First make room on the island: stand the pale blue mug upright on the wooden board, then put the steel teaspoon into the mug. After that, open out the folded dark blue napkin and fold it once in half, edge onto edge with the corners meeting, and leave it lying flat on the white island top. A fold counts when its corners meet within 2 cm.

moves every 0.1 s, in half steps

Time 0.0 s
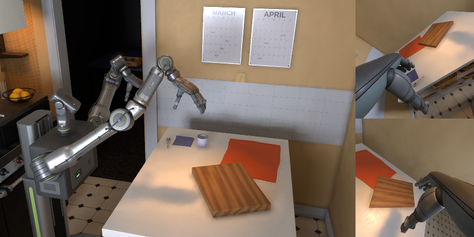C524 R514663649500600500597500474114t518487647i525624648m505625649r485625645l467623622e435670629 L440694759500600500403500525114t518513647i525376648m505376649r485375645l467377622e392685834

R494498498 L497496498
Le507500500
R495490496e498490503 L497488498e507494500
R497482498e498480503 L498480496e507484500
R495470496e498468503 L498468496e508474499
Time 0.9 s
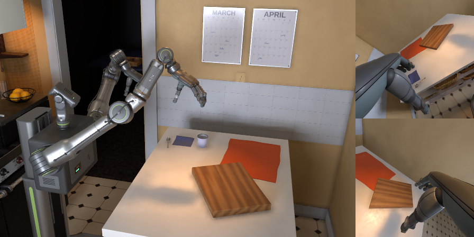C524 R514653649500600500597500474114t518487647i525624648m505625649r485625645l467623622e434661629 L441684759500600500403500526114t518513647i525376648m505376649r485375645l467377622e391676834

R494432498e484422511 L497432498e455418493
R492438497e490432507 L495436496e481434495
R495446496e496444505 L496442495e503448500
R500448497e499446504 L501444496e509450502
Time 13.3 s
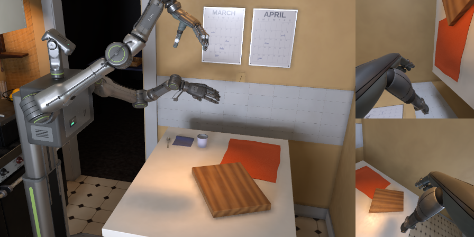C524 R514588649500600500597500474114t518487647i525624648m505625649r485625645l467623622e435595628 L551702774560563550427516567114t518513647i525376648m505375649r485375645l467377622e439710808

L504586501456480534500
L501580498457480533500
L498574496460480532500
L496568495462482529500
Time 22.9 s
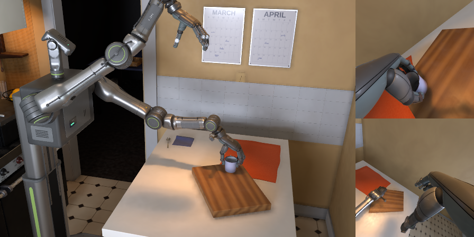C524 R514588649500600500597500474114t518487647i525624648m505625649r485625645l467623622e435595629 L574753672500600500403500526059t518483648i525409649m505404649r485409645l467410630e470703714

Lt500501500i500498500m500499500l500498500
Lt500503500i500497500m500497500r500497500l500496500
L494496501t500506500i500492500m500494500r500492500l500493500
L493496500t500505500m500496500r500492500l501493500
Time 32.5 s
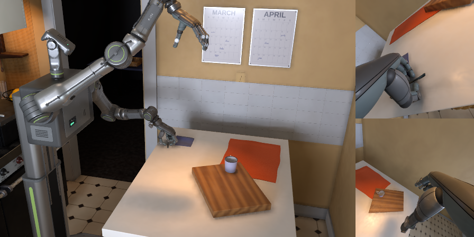C524 R514588649500600500597500474114t518487647i525624648m505625649r485625645l467623622e435595629 L488777769500600500400499506009t521463628i521425629m508448589r488452579l474454571e388735813

Lt499495500
Li501505500
Li501506500
Lt501498500i501506500
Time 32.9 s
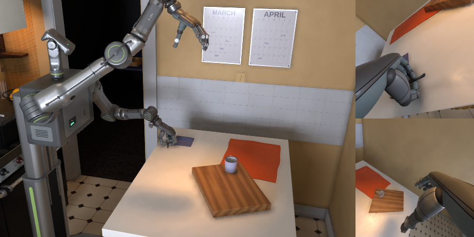C524 R514588649500600500597500474114t518487647i525624648m505625649r485625645l467623622e435595629 L488777769499600500400499506001t520459628i522432630m508448589r488452579l474454571e388735813

Lt500497500i500505500
Lt500496500i500506500
Lt500496500
Lt500499499i500502499
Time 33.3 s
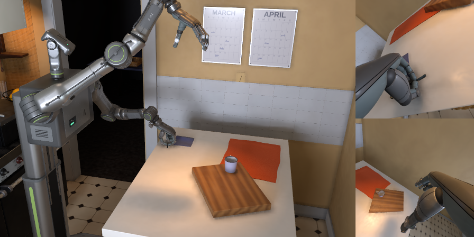C524 R514588649500600500597500474114t518487647i525624648m505625649r485625645l467623622e435595629 L488776769500600500400500506000t520456629i522436631m508449589r488452579l474454571e388735813

L497498500t501497497i501503497m500500497r500499497l501500498
Lm500500496r500500496l501499497
Lt501496498i501504498m500500496
Lm500500496r500500497l501499497
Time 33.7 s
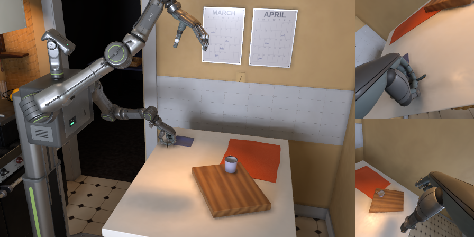C524 R514588649500600500597500474114t518487647i525624648m505625649r485625645l467623622e435595629 L488776769500600500400499506000t521456628i523437629m508448584r488452575l475453568e388735813

Lm500500496r500500497l501499497
Lm500500496r500500497
Lm500500496r500499497l500500497
L498498499
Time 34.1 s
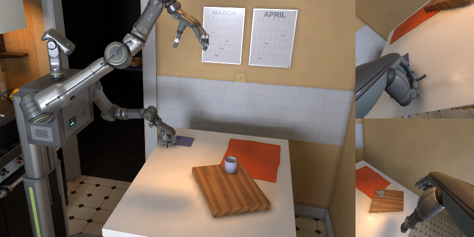C524 R514588649500600500597500474114t518487647i525624648m505625649r485625645l467623622e435595629 L488776769500600500400499506000t521456628i523437630m508448579r488452571l475452564e388735813

L498490499m500499497r500499497l500499498
L498482499
L501472496498500499500
L505460491496500499500r499498499l500500499
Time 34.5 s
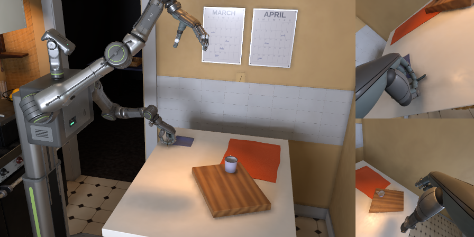C524 R514588649500600500597500474114t518487647i525624648m505625649r485625645l467623622e435595629 L488774769500600500400500506000t521456628i523437630m508447577r488451569l475451563e388734814

L512442481490500500500
L522422472486500502500
L531406463482500501500
L536398457479500501500
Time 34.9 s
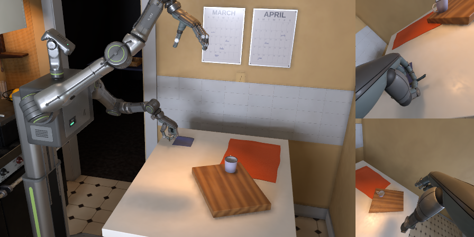C524 R514588649500600500597500474114t518487647i525624648m505625649r485625645l467623622e435595628 L492762764499600492400500506000t521456628i523437630m508447577r488449569l474451562e396728818

L538398454477498500500
L540404448476498502500
L548416438477498500500
L558430428477498500500
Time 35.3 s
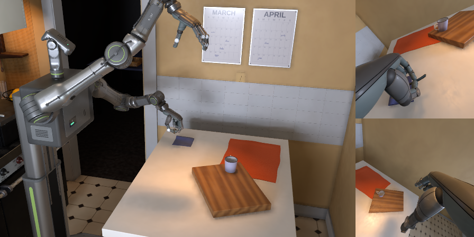C524 R514588649500600500597500474114t518487647i525624648m505625649r485625645l467623622e435595628 L498748756499598480400500505000t521456628i523437630m508447577r488449569l474451562e408720820

L568448416477498500500
L576460407477498500500
L581468398477498500500
L582470397477498500500
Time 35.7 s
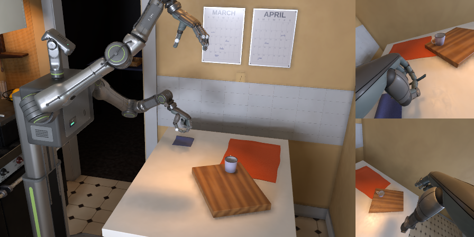C524 R514588649500600500597500474114t518487647i525624648m505625649r485625645l467623622e435595628 L513740739499594466400500503000t521456628i523437630m508447577r488449569l474451562e422726807

L583470395477498500500
L581472396478498499500
L582472397478498499500
L582472397478498499500
